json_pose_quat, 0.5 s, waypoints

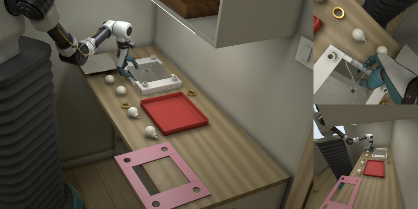R 534 -293 60, 50 -41 -76, -59 48 -65, 36, tips 15 22 125, 24 72 125, 6 72 125, -10 40 66, -21 39 59. Base. Camera -1045 -1075 1033, 77 31 -55, 41 -91 6
{"arm": {"position": [0.534, -0.293, 0.060], "rotation": [0.146, -0.403, 0.848, -0.311], "gripper": 0.036, "thumb": [0.015, 0.022, 0.125], "index": [0.024, 0.072, 0.125], "middle": [0.006, 0.072, 0.125], "ring": [-0.010, 0.040, 0.066], "little": [-0.021, 0.039, 0.059]}, "base": [0.000, 0.000, 0.000]}

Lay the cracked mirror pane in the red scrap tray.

{"arm": {"position": [0.560, -0.315, 0.041], "rotation": [0.147, -0.402, 0.848, -0.313], "thumb": [0.015, 0.021, 0.125], "index": [0.024, 0.073, 0.125], "middle": [0.006, 0.072, 0.126], "ring": [-0.010, 0.040, 0.067], "little": [-0.021, 0.039, 0.058]}}
